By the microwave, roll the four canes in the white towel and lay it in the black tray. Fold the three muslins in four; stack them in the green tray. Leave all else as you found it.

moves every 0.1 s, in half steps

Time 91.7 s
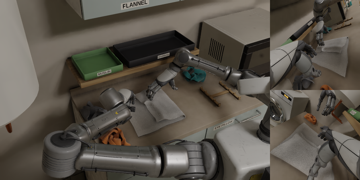C537 R538727538501600500410500456104t506468620i525636618m507636618r489635616e634688509 L492710492508597524470526408059t512487634i525411636m507411635r488411631e449651376

R501522503t500504505i500496504m500495505r500495504 L503498499
R501520504502502501500t500504503i500495504m500495504r500496503
R501520503t501505502i500495504m500495504r500495504
R502518501500502500500i500495504m500495504r500496503
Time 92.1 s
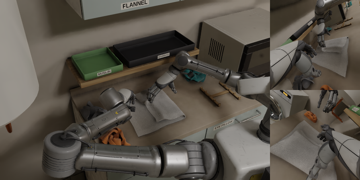C537 R538731539500600500410500457104t507472625i525631622m507631623r489630620e633691508 L492710493508597524470526408059t512487634i525411636m507411635r488411631e449651376

R502514501i500495504m500495504r500495504
R502506501i500495504m500495504
R503502499i500496503
hold
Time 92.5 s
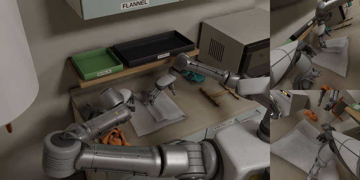C537 R538734539500600500410500457104t507476627i525625627m507625628r489625625e633692508 L492710493508597524470526408059t512487634i525411636m507411635r488411631e449651376

Rt500502500
Rt500504502i500497502m500498501
Rt500500499i500499500m500499500
R503500499t500501500
R503504499499502502500t500505502i500497501m500499500
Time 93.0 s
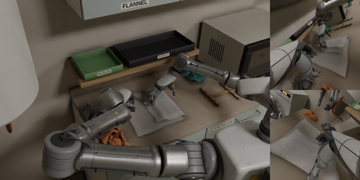C537 R538735539500600500410500457104t507478627i525622628m506623629r489625625e633692508 L492710493508597524470526408059t512487634i525411636m507411635r488411631e449651376

R503510497499502504500t500501500i500501500m500501500
R503516497
R503520499499500504500
R503524499498500506500
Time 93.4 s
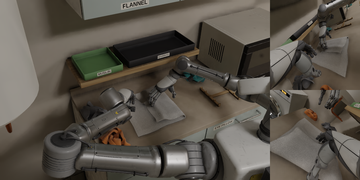C537 R538738539498600499409498458104t508479627i525623629m507624629r489625625e634695507 L492710493508597524470526408059t512487634i525411636m507411635r488411631e449651376

R503524499498500506500
R503522499498500506500e501512496
R503518497
R503512499499502504500i500499500m500499500r500499500
